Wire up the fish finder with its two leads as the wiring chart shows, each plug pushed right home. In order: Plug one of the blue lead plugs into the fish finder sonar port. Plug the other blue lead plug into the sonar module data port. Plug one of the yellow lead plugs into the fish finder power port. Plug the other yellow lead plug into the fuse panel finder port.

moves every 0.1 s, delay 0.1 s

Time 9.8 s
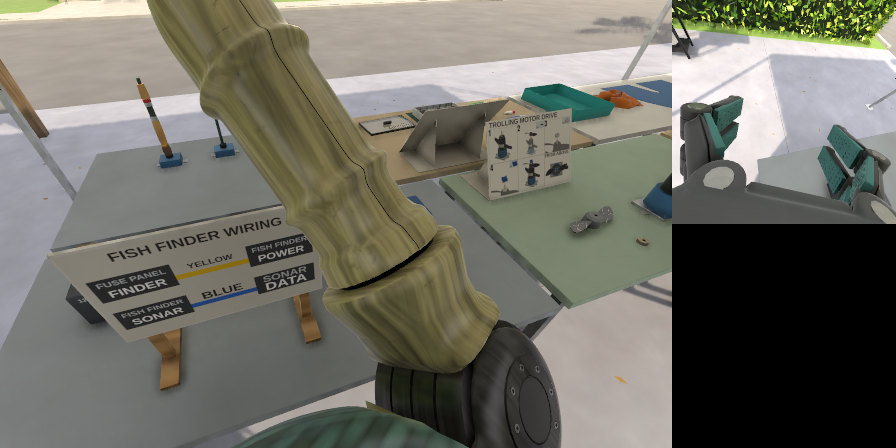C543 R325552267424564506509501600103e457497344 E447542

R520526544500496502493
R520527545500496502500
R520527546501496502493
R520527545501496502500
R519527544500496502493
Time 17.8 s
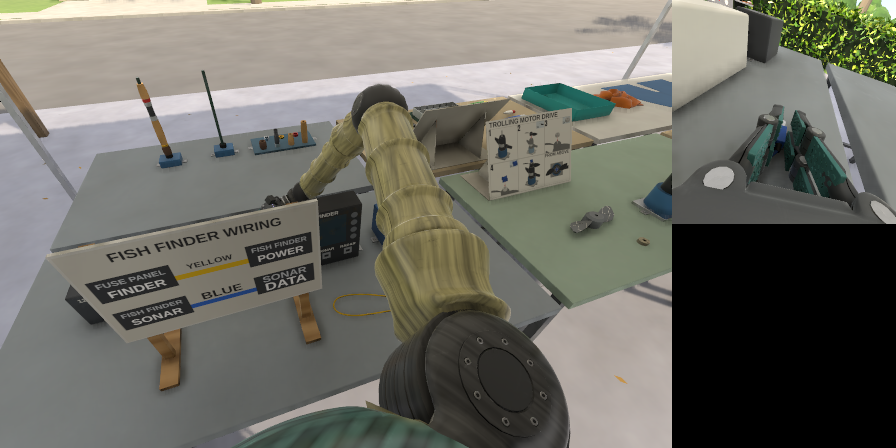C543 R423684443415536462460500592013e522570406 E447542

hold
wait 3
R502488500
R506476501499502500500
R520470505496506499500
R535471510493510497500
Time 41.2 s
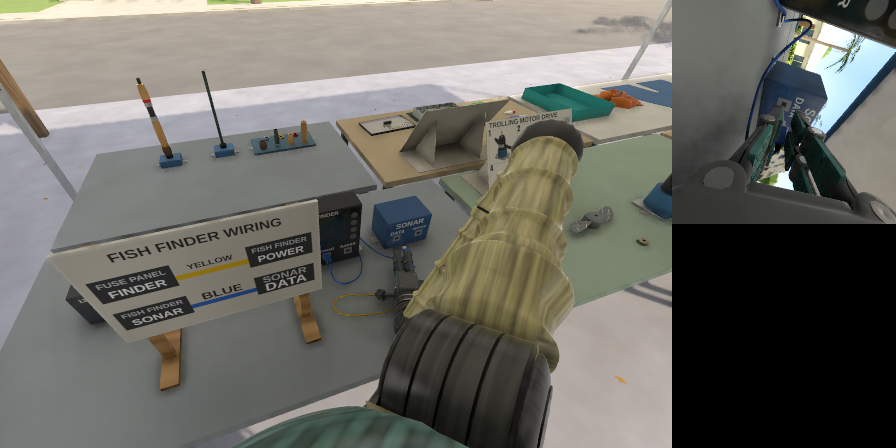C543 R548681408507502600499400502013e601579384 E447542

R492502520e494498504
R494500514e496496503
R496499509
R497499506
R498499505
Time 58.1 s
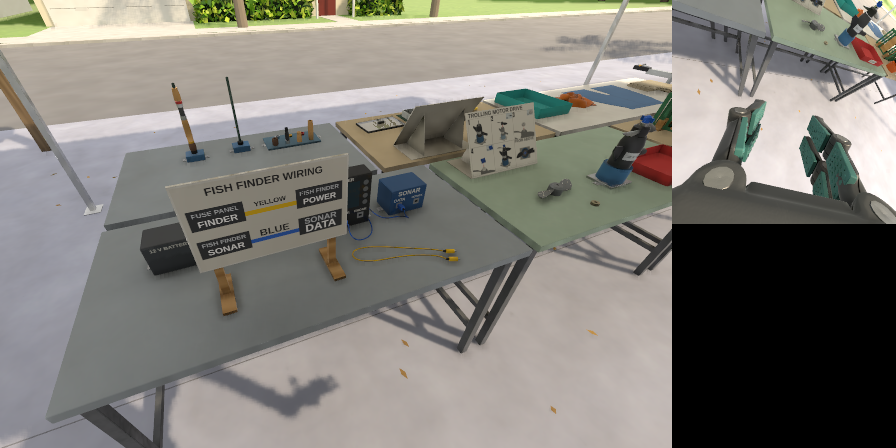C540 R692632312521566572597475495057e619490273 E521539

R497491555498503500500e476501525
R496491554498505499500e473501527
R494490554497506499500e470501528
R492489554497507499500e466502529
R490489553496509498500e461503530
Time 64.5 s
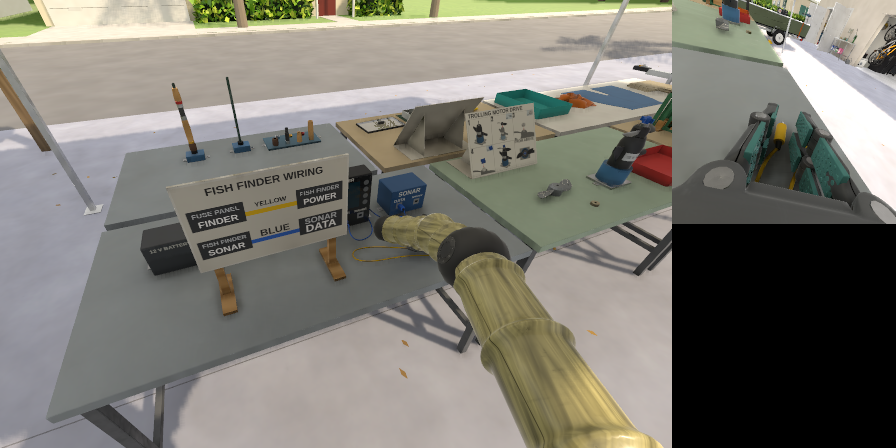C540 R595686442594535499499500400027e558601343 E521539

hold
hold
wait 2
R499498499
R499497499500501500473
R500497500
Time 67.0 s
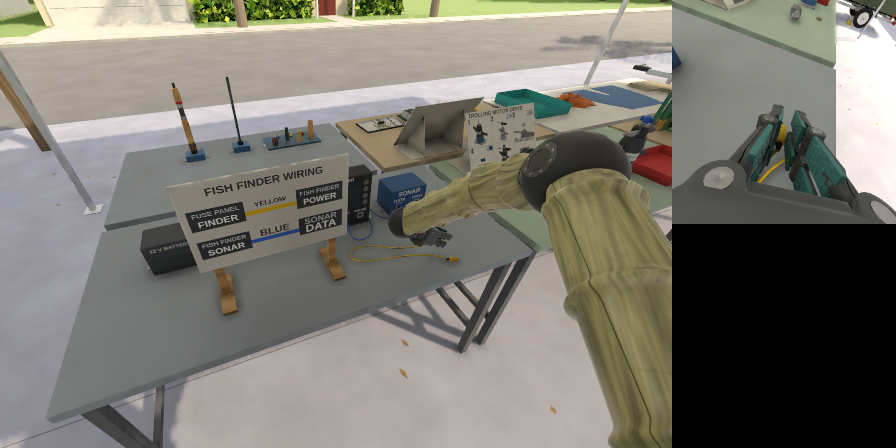C540 R587675442566561543552503415014e579555338 E521539

R492499499498483510500e523479489
R492498499498483509500
R490498500499483510500
R488499500500483510500
R483500500502483510500
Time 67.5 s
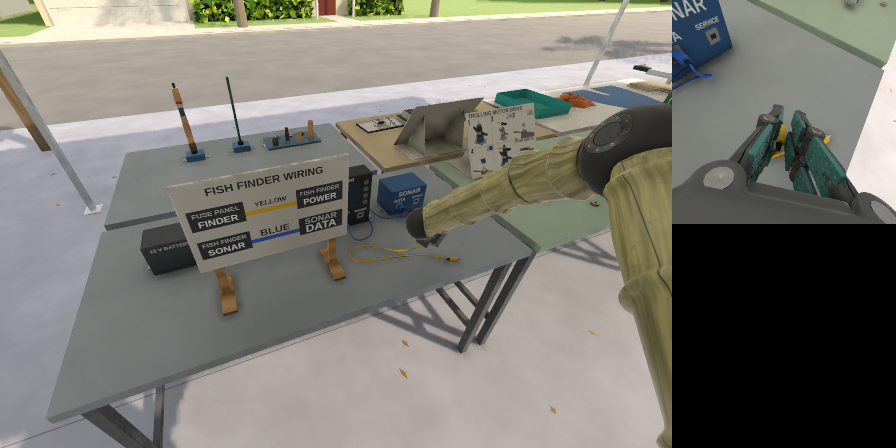C540 R582674442542571557572512432014e589547333 E521539

R475500501504483510500
R467501503506484511500
R461502503507485511500
R458503503509486511500
R456503504510486511500
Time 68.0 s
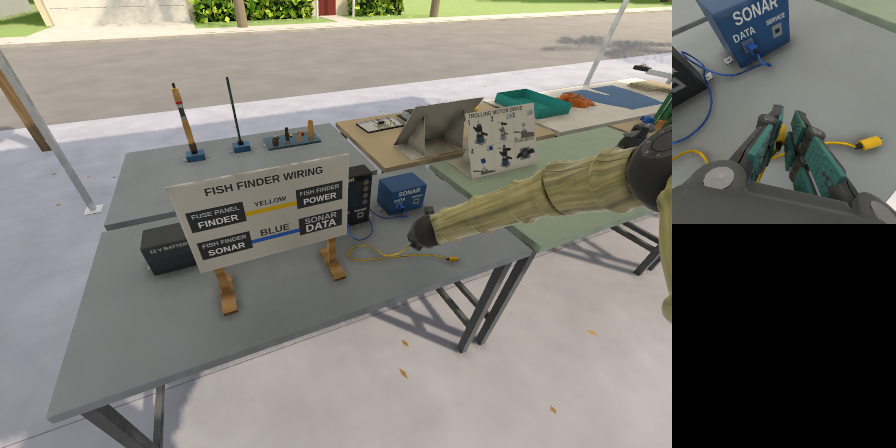C540 R565675442510570571585531457014e602549328 E521539

R454503504510486511500e534545493
R455503504511486511500e531551493
R454503503511486511500
R455503503511487512500
R456502503511487512500
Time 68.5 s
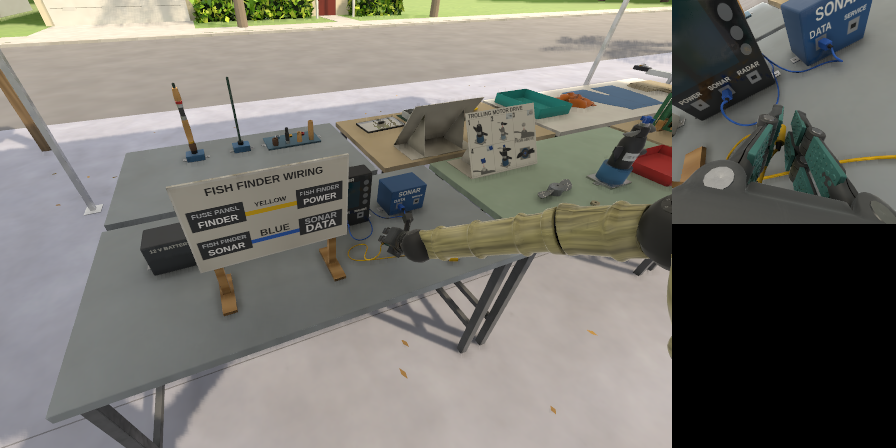C540 R540676444479555581584553486014e617571325 E521539

R456503503511486511500
R456503503511487511500
R457503503511488511500
R460503503510489510500
R463504504508490509500
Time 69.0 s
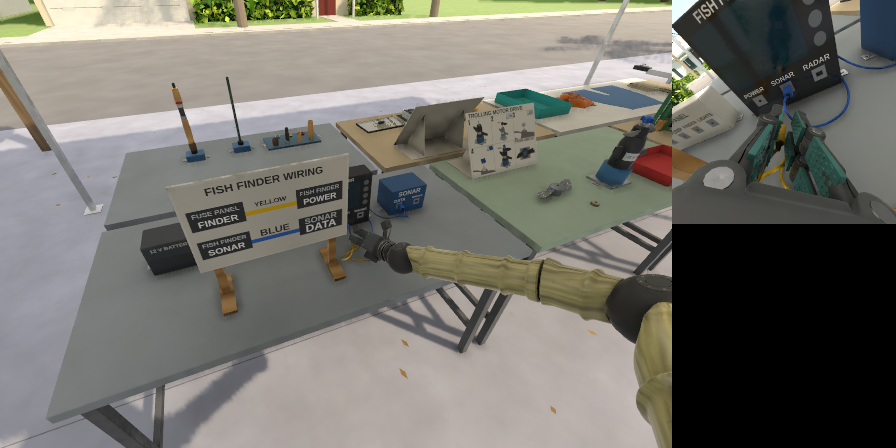C540 R516676446451534580572568515014e622607320 E521539

R471505504505494506500
R480506505
R489504504501500501500e490510502
R495502501e495501503
Re499499501
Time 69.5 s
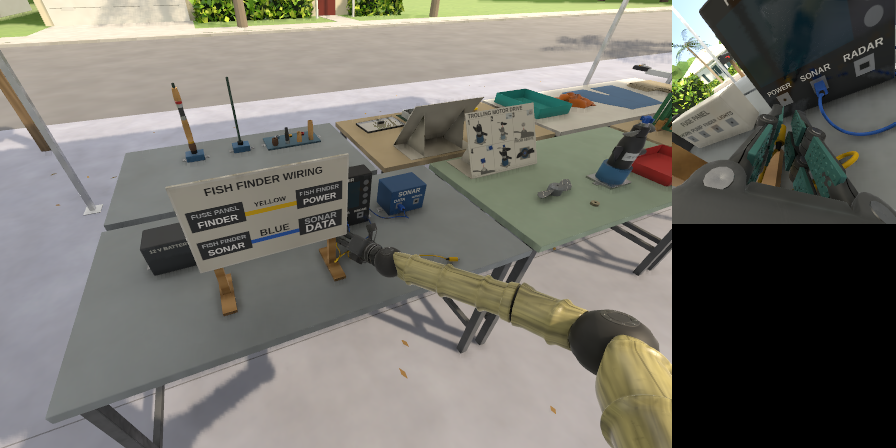C540 R504678448443525578566571525014e616628318 E521539

hold
hold
hold
hold
R495499511
R491499521
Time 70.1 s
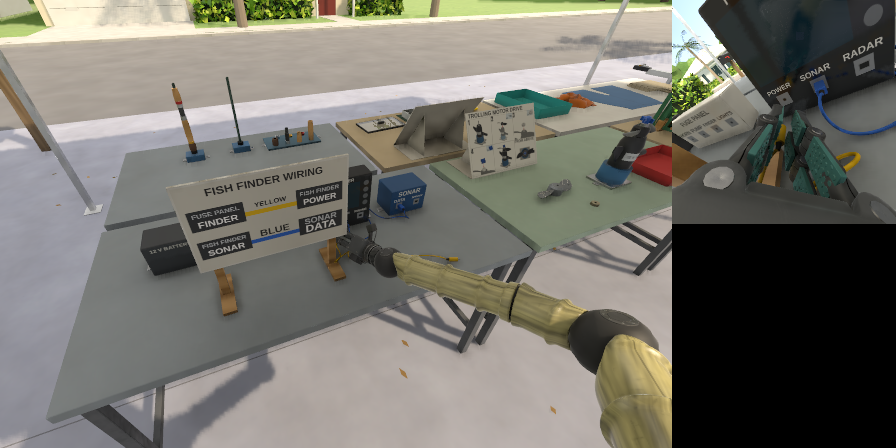C540 R504678448443525578566571525014e615628319 E521539

R488499526
R488498527
R490498521
R493500515
R496500509
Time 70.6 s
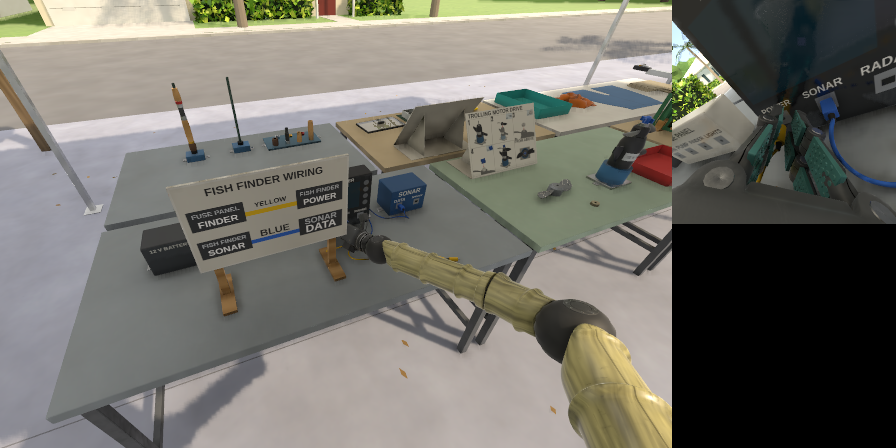C540 R499678461443525578566571525014e604628325 E521539

R497499506
R499499505
R498499506
hold
hold
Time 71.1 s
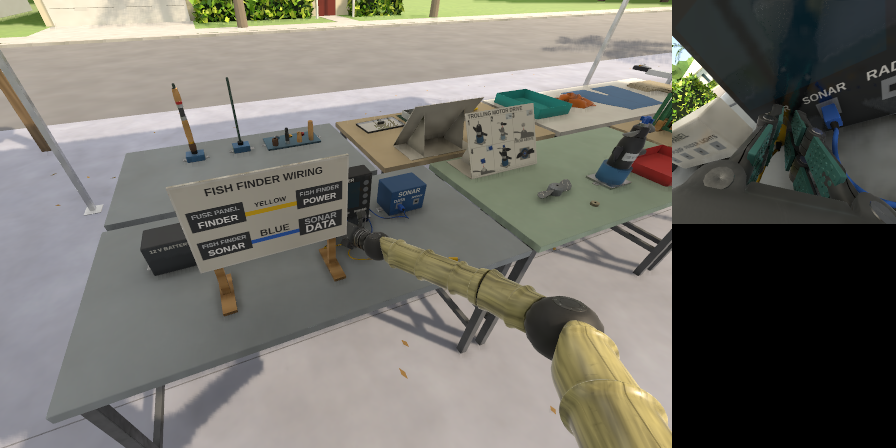C540 R498678464443526578566571525014e600628326 E521539

hold
R498500505
R497500507
R497500509
R496500510
R497500508
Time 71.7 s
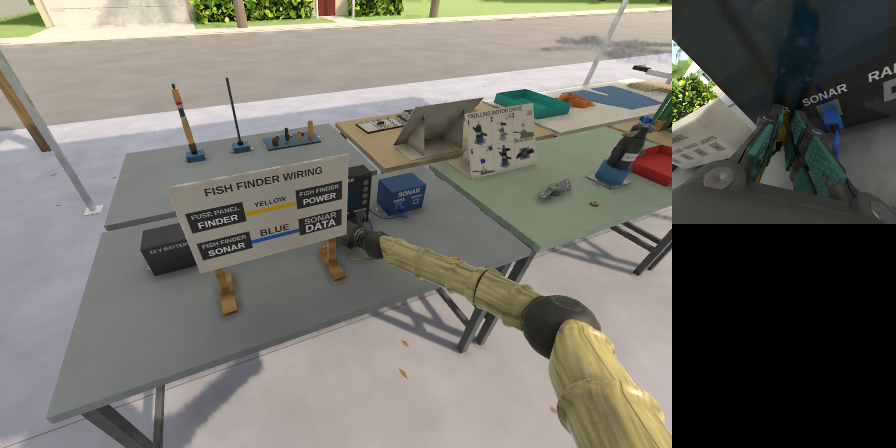C540 R497678465442526577566571525014e598628327 E521539

R496499509
hold
hold
R498499506
R499500503
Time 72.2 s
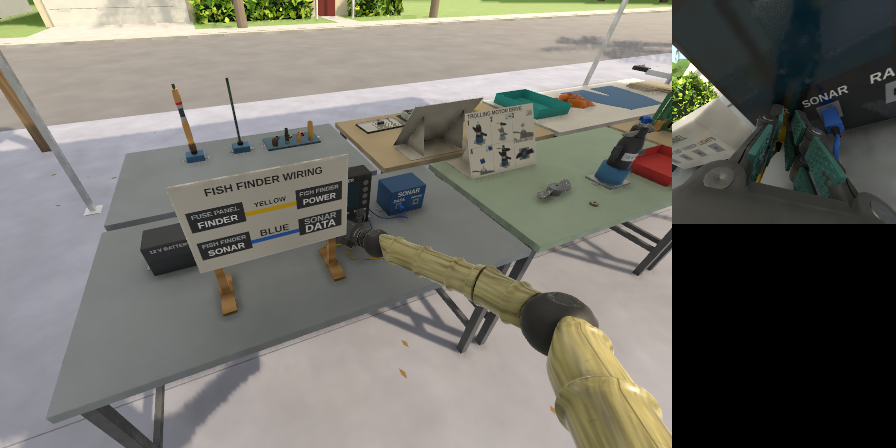C539 R497678466442527577566571525014e597627328 E521539

R499500501
R499500500
R499499500
hold
hold
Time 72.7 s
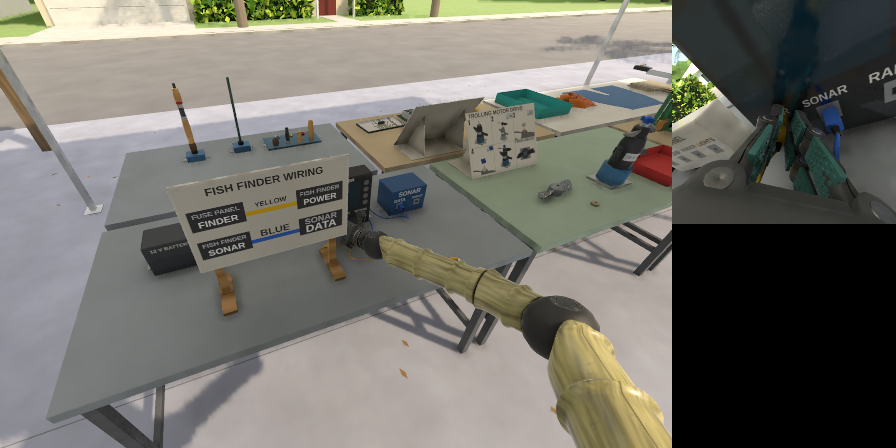C540 R498678465443526578566571525014e598629327 E521539

R499499500501500500512
hold
hold
hold
R505497497
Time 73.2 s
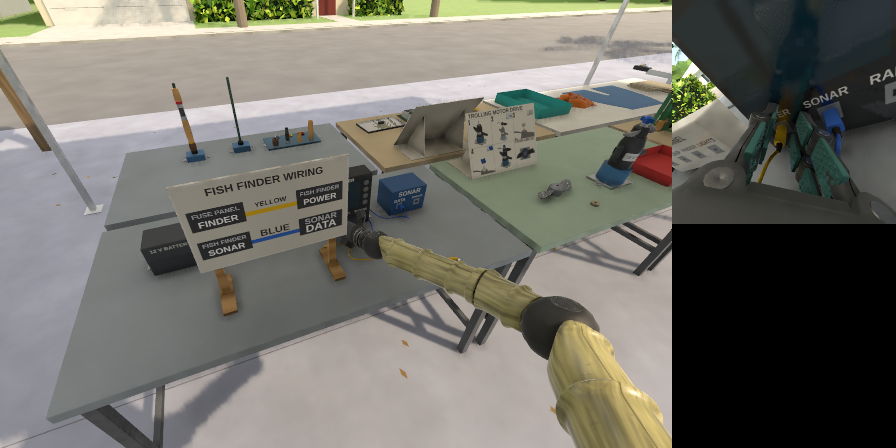C540 R497678465443525578566571525026e598629327 E521539

R513491491
R523482488500501500500
R531472487500503499500
R534473486500507496504
R533485485500512494500
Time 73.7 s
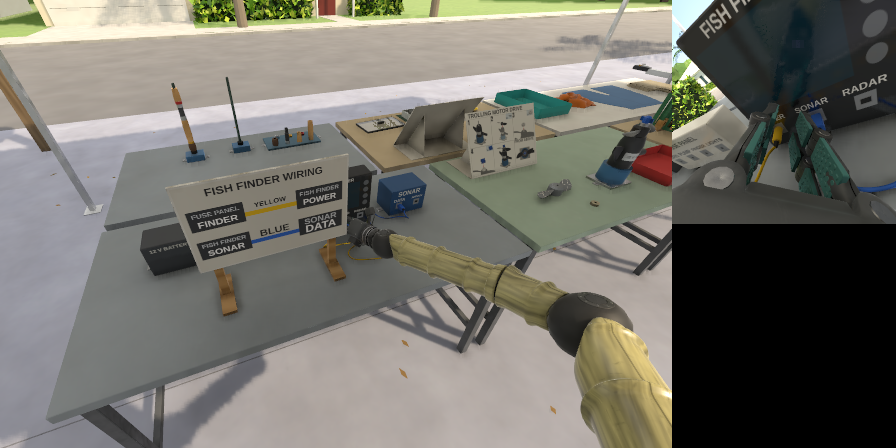C540 R506670460445525580567570524026e609621324 E521539

R531497485499516492507
R531502485499518492500
R531502484499518491500
R532502483499518491500
R531501484499518491505
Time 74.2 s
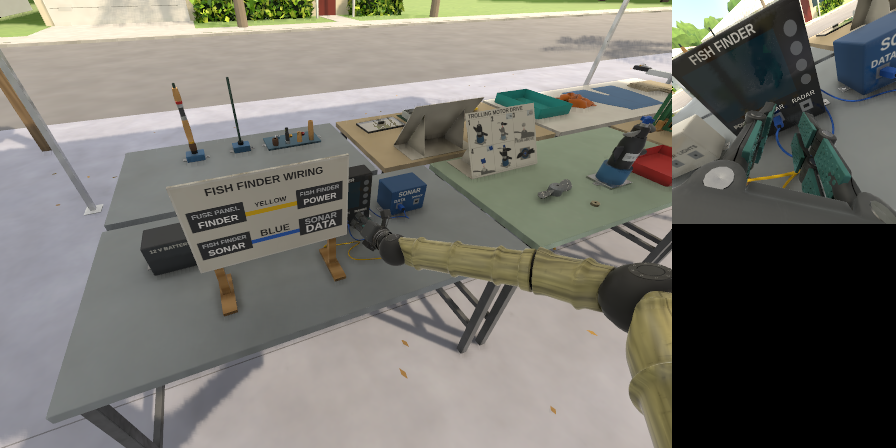C540 R523667452473531591579561503033e620602323 E521539

R530502484500519491500
R530502484500519491503
R530502484499519491500
R530501484499519491500
R530501484500518491500
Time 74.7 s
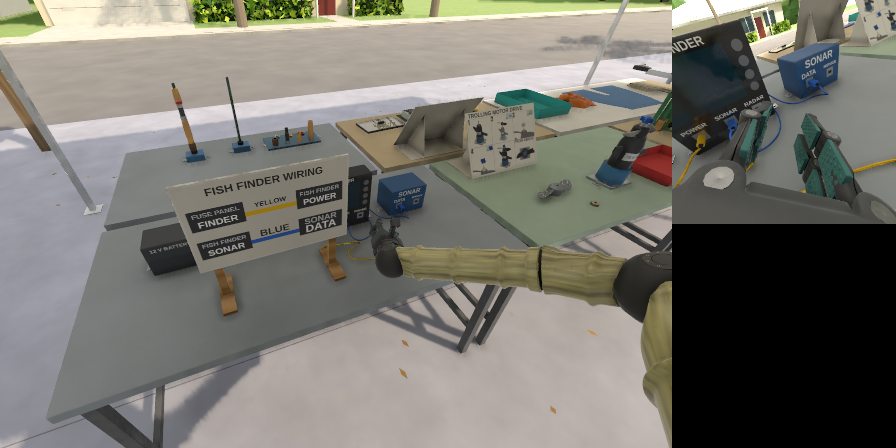C540 R541668442513533593584546472041e621596323 E521539

R529502485500518492500
R530502486498519492500
R529502489497520493500
R528502492496520494500
R527503495495519495500
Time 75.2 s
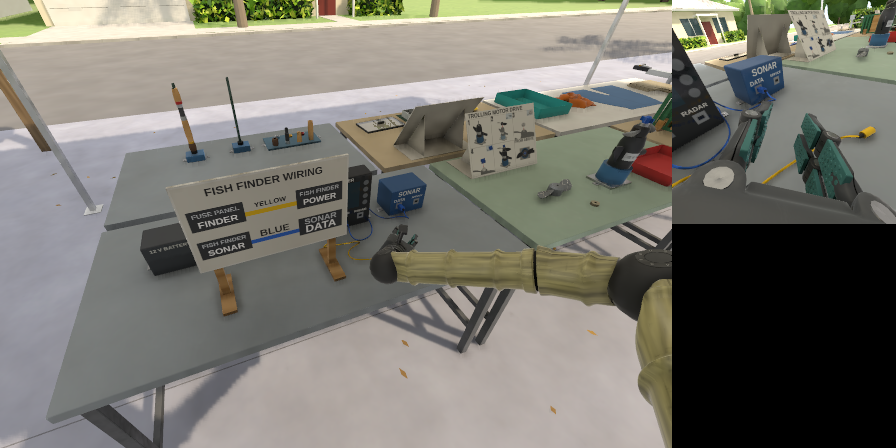C540 R556669435543532584577535447041e619597324 E521539

R526502497494519496500
R525502499494520497500
R524503500493520497500
R525504500493519497500
R524502499493519497500
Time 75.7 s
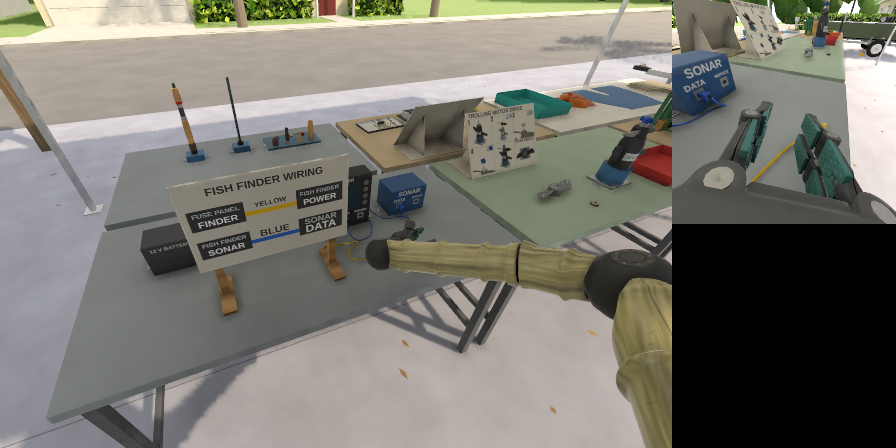C540 R572671433573537557553522418041e611601328 E521539

R525502499493519497500
R524502500493518497500
R524503500493518497500
R524503499494519497500
R523504499494518497500
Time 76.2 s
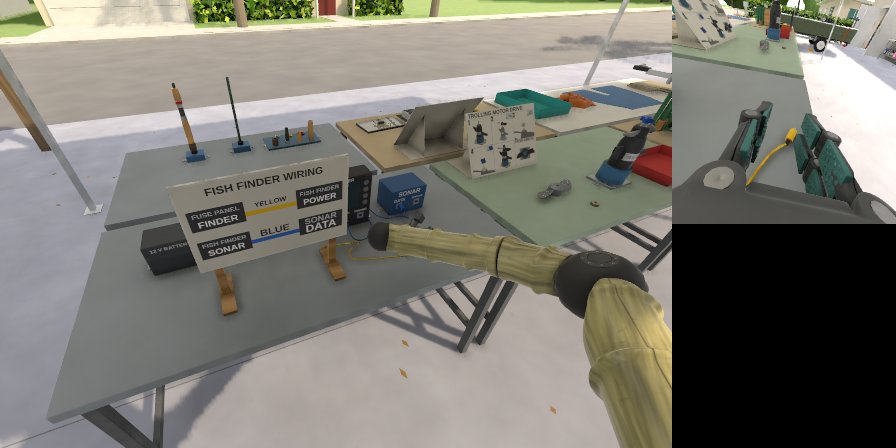C540 R585672433589538524523508403041e602606332 E521539

R523507500494517498500
R519512500495513498500
R512515500
R506513499
R502508499
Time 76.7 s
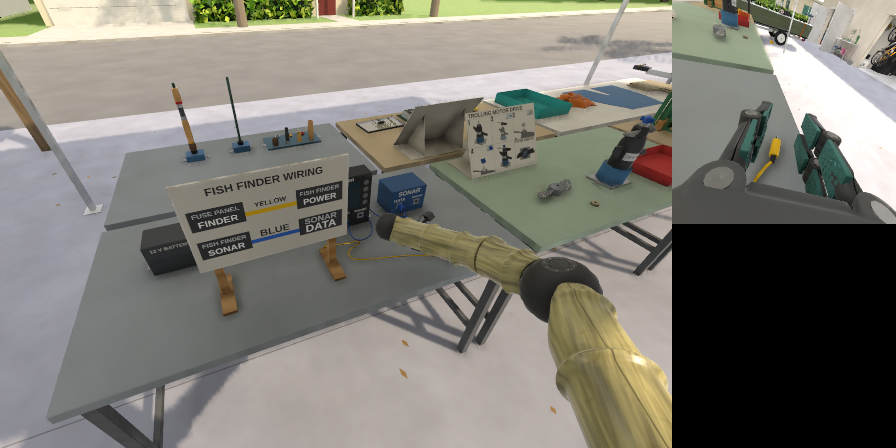C540 R595678433593536501501500400041e594612333 E521539

hold
R499500501500500500500
hold
hold
hold
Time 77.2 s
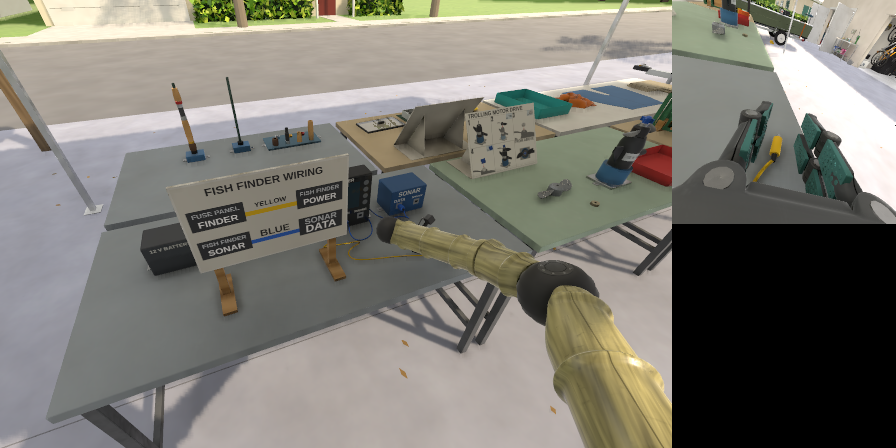C540 R595679433593536501501500400041e593613334 E521539

hold
R500500500500500500492
R499501500500501500500
R498503500500501500487
R497504501500501500500
R498505501500501500500
R499505500500501500500
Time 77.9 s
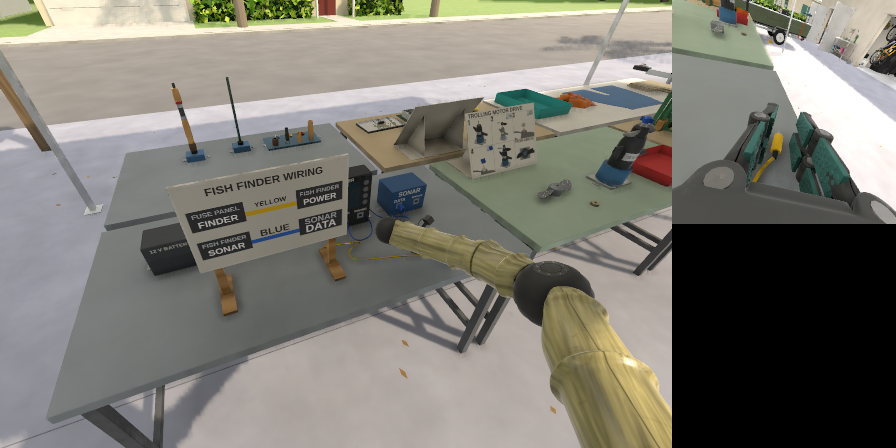C540 R594681433593536500500500400027e591614334 E521539

R500506500
R500506500
R500506500
R500505500
R499505500
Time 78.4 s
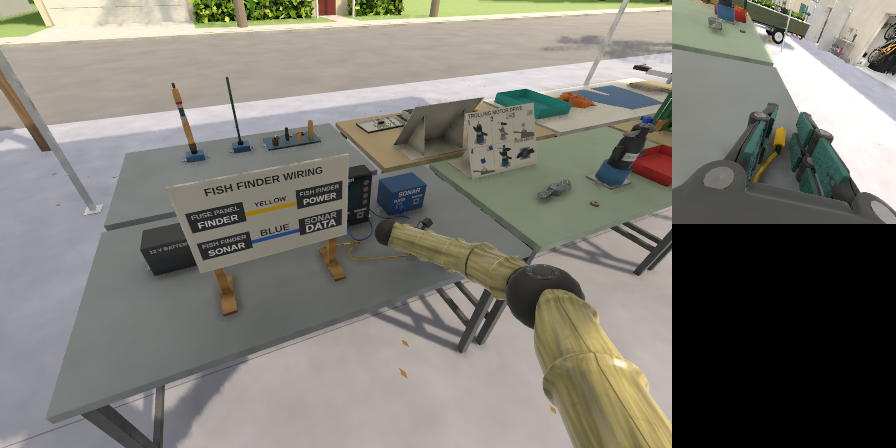C540 R594684433593536499499500400027e590616334 E521539

R499504500
R500503500
R500503500
R500503500
R500503500
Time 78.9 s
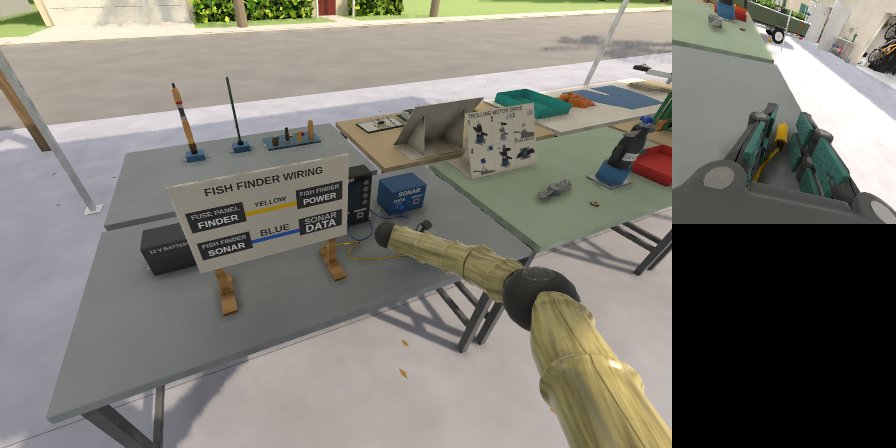C540 R594686433593536499499500400027e588618334 E521539

R500500500
hold
hold
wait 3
R501498499
R503497499500500500473
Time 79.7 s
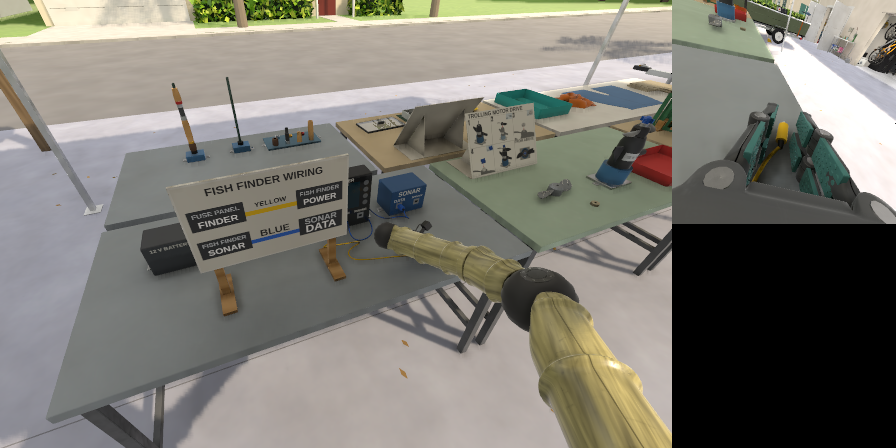C540 R594686433593536499499500400027e588618334 E521539

R502497500
hold
hold
R500499500
hold
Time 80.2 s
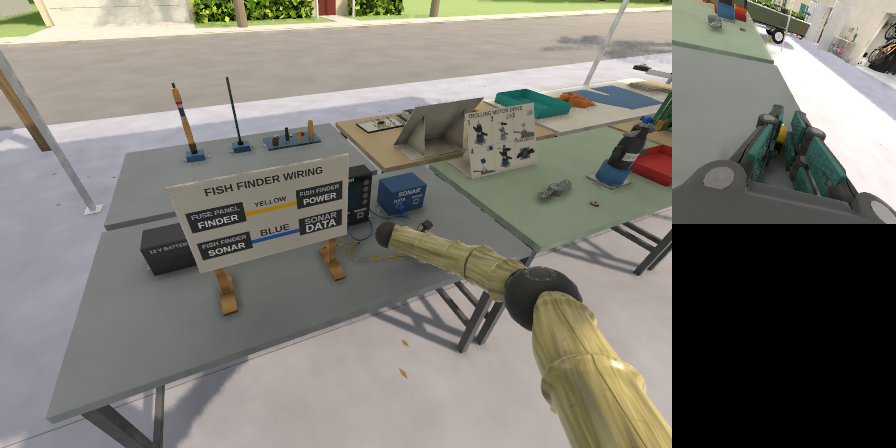C540 R595685433593536499499500400014e589617334 E521539

hold
hold
R498489499501499501500
R494478499501498502500
R484476496503494505500
R473483493506490508500
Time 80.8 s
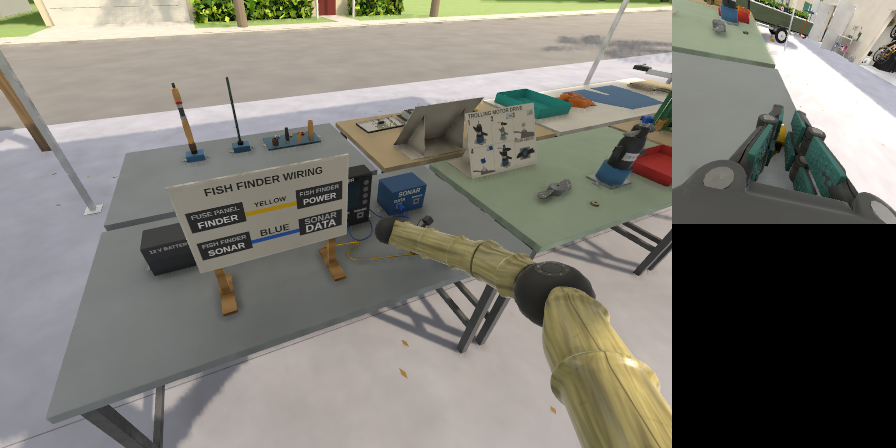C540 R591679432592540505504503400014e595612333 E521539

R467488491508487510500
R465494491507487511500
R465496491507487511500
R464497492508486511500
R464497491508486511500
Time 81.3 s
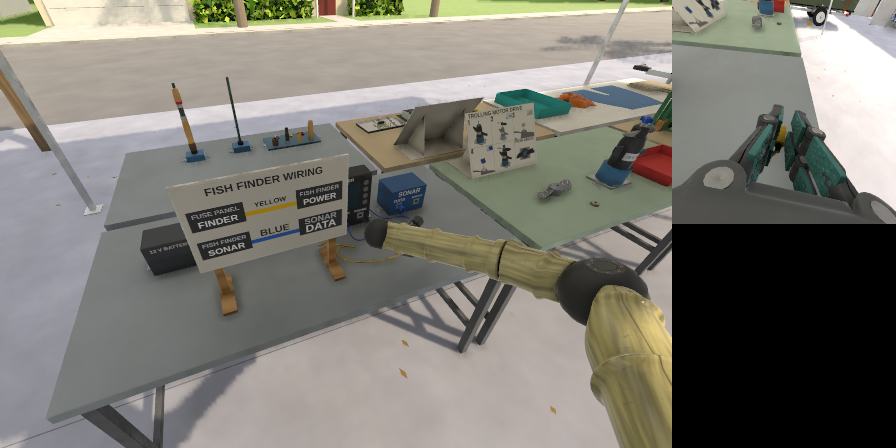C540 R573675428578553533527520406014e609607328 E521539

R464497491507486511500
R464497491507486511500
R463497491508486511500
R464497491508486511500
R464497492508486511500
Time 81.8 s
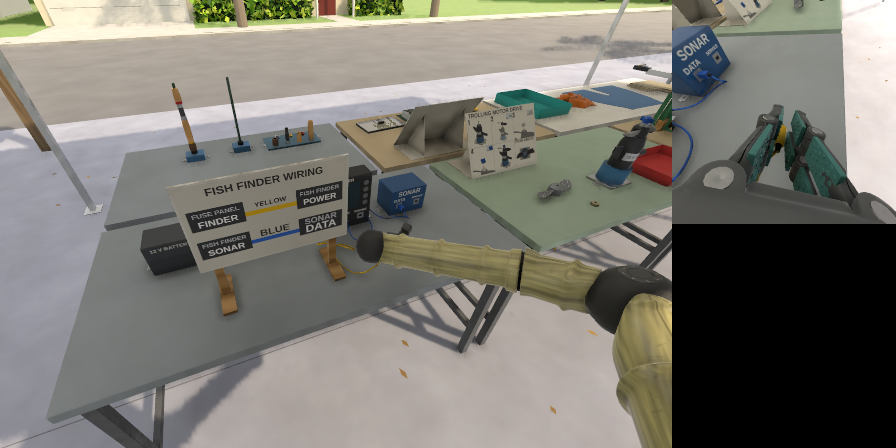C540 R555673424558559556542538417014e616607325 E521539

R464497492508485511500
R463497491508485511500
R462497490507485511500
R462498490507486512500
R462500491508486512500
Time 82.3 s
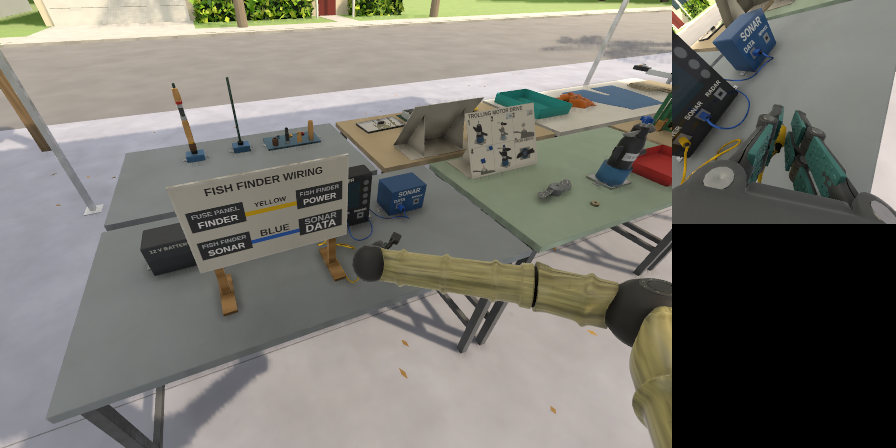C540 R534671419525558577552559439014e623610319 E521539

R461501490508486512500
R460502489508486512500
R460503489508486512500
R460504489508485512500
R460504489508485512500
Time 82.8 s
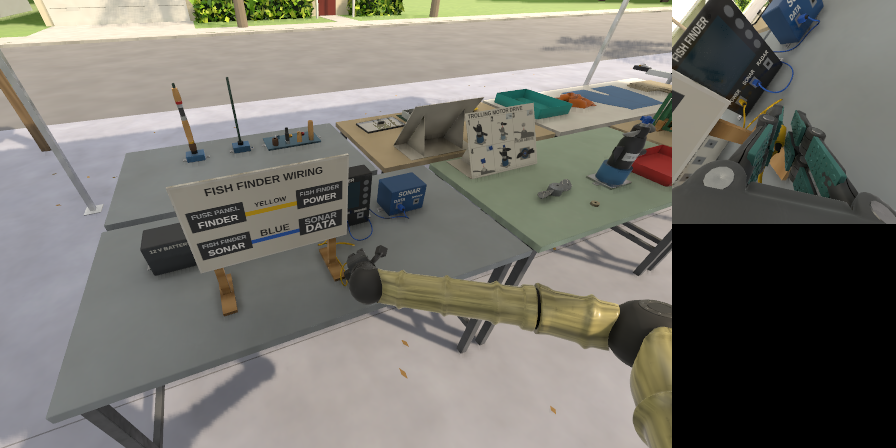C540 R515671414496549587551576459014e624618316 E521539

R459503488508486512500
R459503488508486512500e496539486
R459503488508486512500e494550480
R459504488508486512500e490557476
R459503488509485512500e485563471
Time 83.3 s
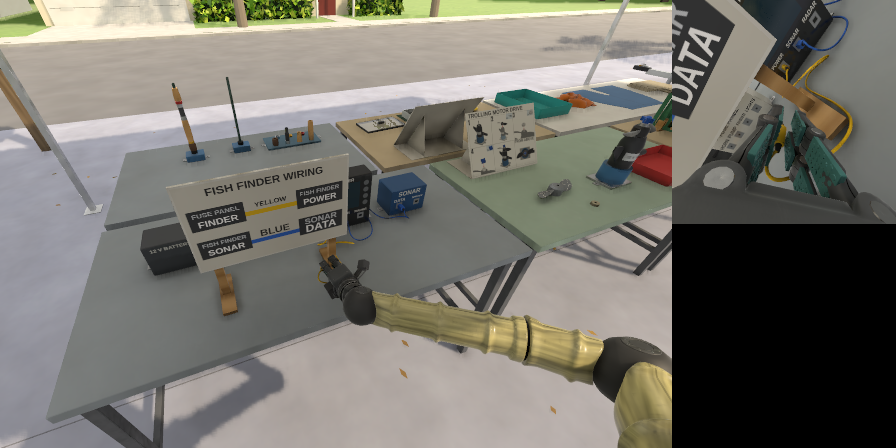C540 R493673408465533588541590482014e623635310 E521539

R459503488509485512500e480566467
R460504491509486512500
R460505495508487512500e468553475
R464506503506490510500e464547480
R471506511505493507500e465534489
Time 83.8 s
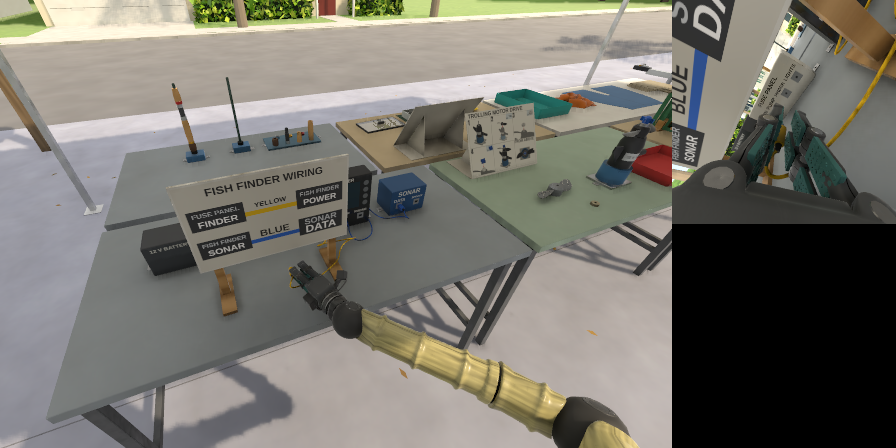C540 R471674404440511579523597503014e611665297 E521539

R478506518503495504500e470519499
R483506521501497502500e474510505
R487506523501499501500e477503509
R488506524
R490505525
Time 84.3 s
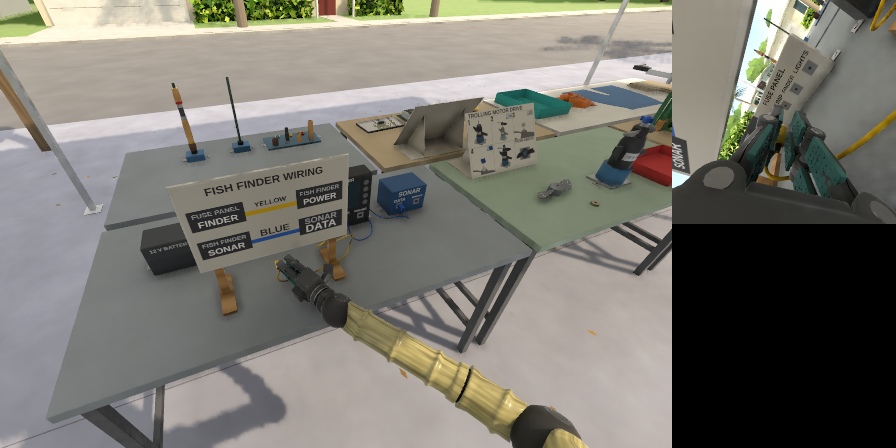C540 R462677415434504575517598509014e596674297 E521539

R490505524
R491504520
R493503516
R497502510
R499500504
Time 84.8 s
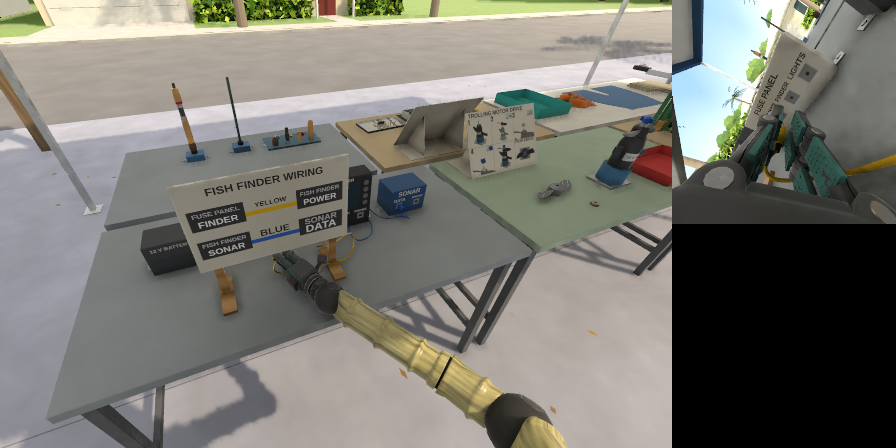C540 R457679426434504575517598509014e585673303 E521539

hold
hold
R499500500
hold
R500500500
hold
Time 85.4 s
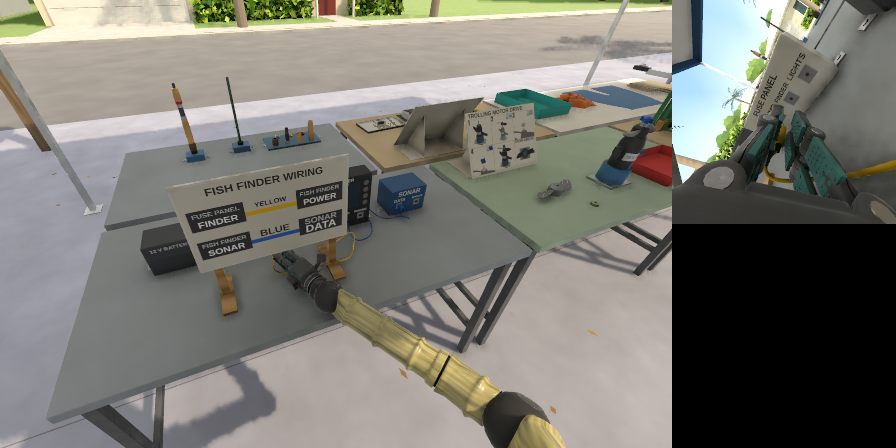C540 R457679426434505575517598509014e585673303 E521539

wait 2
R496501509
R493502519
R491503525
R491503527
R491502525
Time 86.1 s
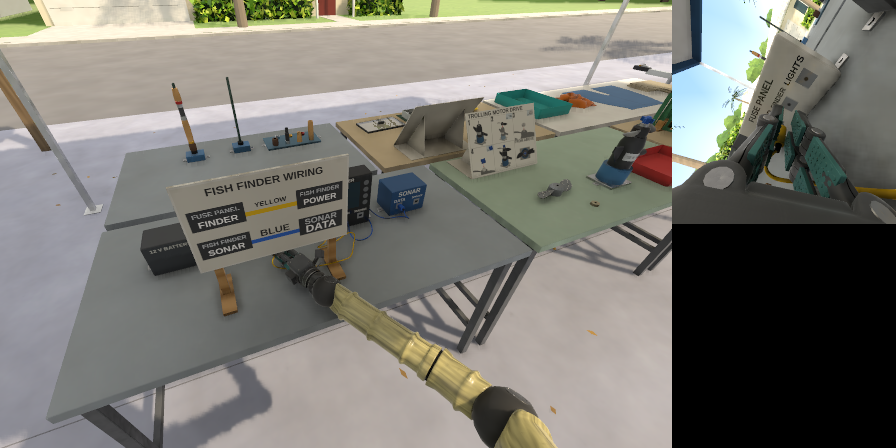C540 R455680433434504575517598509014e579672306 E521539

R492502522
R494501516
R496500510
R497499506
R499500506
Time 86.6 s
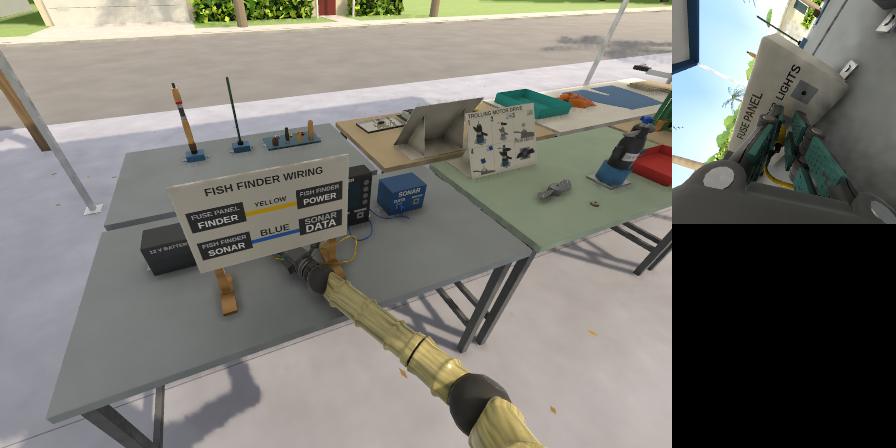C540 R451681444434504575517598509014e568669311 E521539

R498500505
R498499504
R498499503
hold
hold
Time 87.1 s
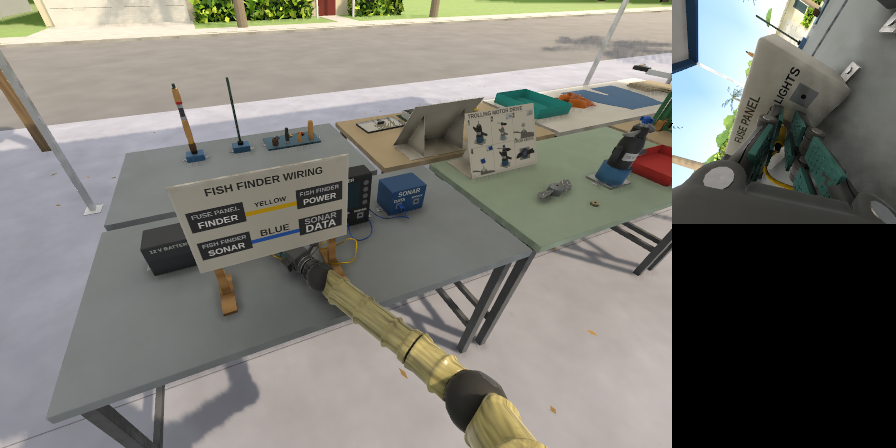C540 R450681446434505575517598509014e567669312 E521539

R498499504
R497499506
R497499508
R496499509
R496499509
